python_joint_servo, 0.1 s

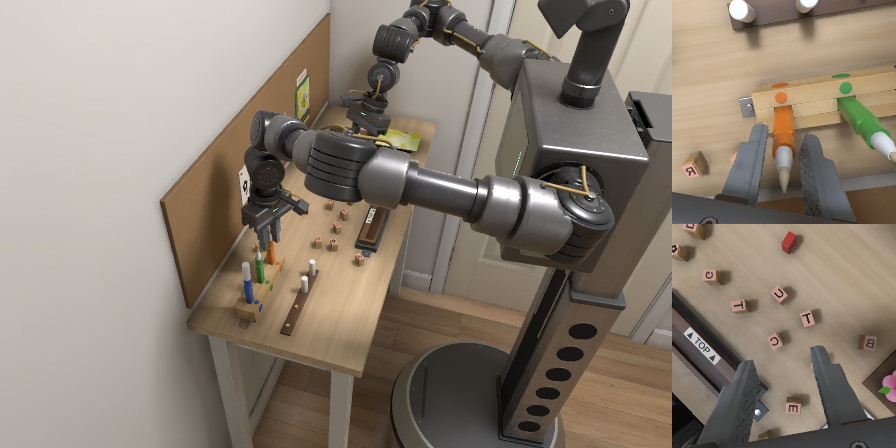R joints 98 46 -93 127 -70 -5 -59, 482 -202 153, 24 29 -93, 77 -63 0, 40. L joints 102 7 -117 67 -71 20 123, 623 130 105, 0 0 -100, 47 89 0, 25. Torso joints 745. Base. Camera 333 948 923, 12 -74 -66, -98 -19 3
right.servo_j([1.717, 0.800, -1.622, 2.219, -1.222, -0.087, -1.032])
right.gripper.move(0.040)
left.servo_j([1.782, 0.126, -2.037, 1.177, -1.242, 0.356, 2.148])
left.gripper.move(0.025)
torso.move(0.745)
base.move(0.000, 0.000, 0.000)

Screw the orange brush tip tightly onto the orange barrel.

right.servo_j([1.716, 0.800, -1.622, 2.218, -1.221, -0.088, -1.033])
left.servo_j([1.782, 0.124, -2.039, 1.175, -1.241, 0.357, 2.349])
left.gripper.move(0.001)
